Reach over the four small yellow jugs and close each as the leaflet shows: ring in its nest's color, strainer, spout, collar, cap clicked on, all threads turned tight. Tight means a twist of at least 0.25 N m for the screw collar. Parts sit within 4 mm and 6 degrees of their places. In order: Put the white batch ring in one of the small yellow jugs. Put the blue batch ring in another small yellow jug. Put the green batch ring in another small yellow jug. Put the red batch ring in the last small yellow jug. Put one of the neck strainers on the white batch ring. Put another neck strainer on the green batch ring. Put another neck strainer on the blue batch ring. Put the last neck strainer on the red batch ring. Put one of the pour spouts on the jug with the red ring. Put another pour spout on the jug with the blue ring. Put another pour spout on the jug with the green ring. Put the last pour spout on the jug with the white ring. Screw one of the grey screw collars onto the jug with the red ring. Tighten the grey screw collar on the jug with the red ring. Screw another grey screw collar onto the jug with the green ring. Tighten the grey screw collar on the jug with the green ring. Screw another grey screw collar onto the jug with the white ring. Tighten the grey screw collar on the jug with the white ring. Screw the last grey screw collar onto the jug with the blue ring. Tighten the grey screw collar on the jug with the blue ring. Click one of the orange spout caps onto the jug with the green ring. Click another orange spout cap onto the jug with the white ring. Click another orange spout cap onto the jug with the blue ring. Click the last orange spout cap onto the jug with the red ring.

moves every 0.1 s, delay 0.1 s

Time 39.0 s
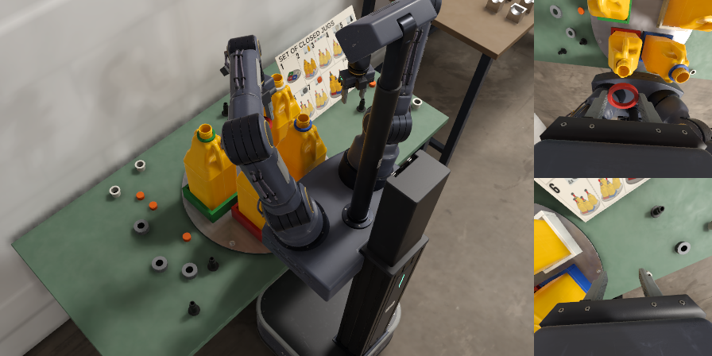C555 R585857588499600500594501534056e603731553 L501789498518597483569500572054e495723430

R545519526500502500500
R546520527500502499500
R546520527500503499500e518521522
R546519527501503500500
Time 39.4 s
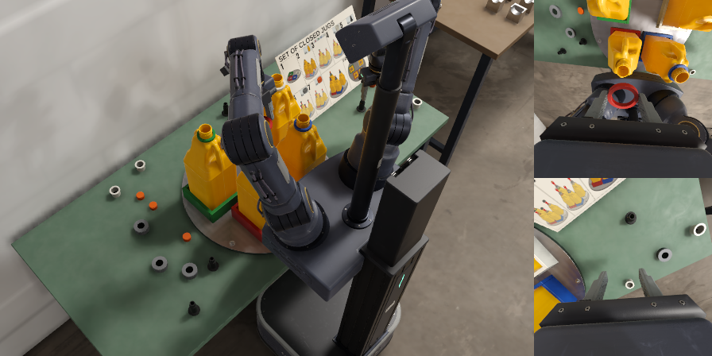C555 R601864598500600499595500532056e608738562 L501789498518597483569500572054e495723430

R546519527501503500500 L501499499500501501500
R545519526
R546519526500502500500
R547519527501503500500
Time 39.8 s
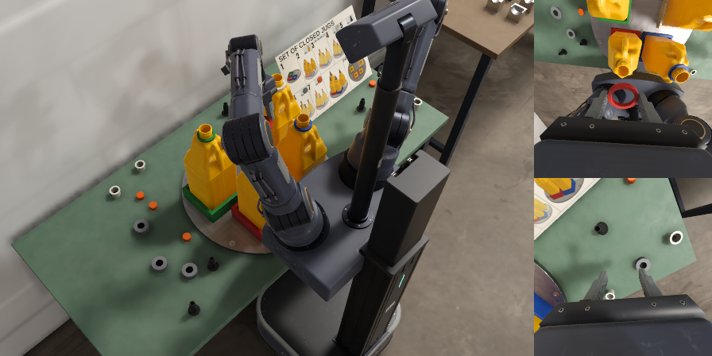C555 R620873610500600499596501529056e617749570 L502789498517597483570501572054e495723431

R547519527501503499500
R545519526501502499500
R545520525500502500500
R538519521500503500500
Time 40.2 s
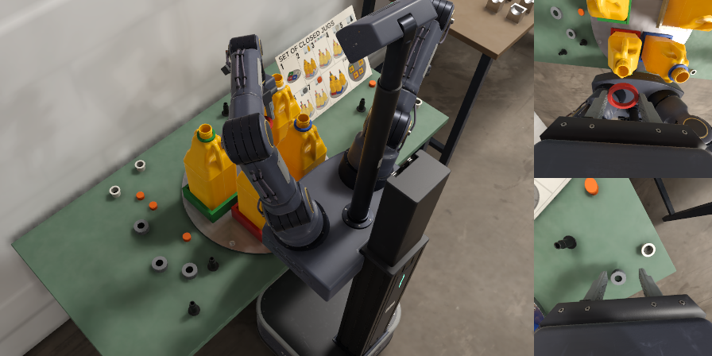C555 R639881621500600500597500525056e626763576 L502789498517597483570501572054e495723431

R531517516
R518511509501502499500
R508507504
R502503501
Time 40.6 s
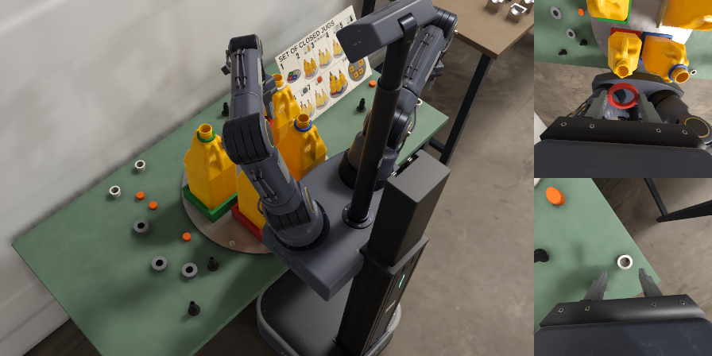C555 R650888628500600499598500522056e630771579 L502789498517597483570501572054e495723431

hold
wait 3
L500500498
R499498498 L499500497
L499500496
